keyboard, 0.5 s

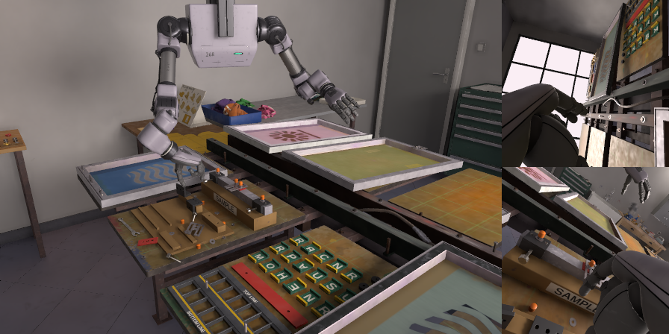R -203 541 1256, 12 99 7, 90 -14 41, 36, tips 15 12 124, 24 81 126, 5 44 74, -11 40 66, -27 37 60. L 376 385 1491, 62 74 -28, 13 26 96, 96, tips 15 12 123, 26 -105 124, 5 -106 125, -16 -106 122, -40 -102 103. Base. Camera 668, 0 36 93, 100 0 0

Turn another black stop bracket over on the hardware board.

R> a9 f1 w1 q1
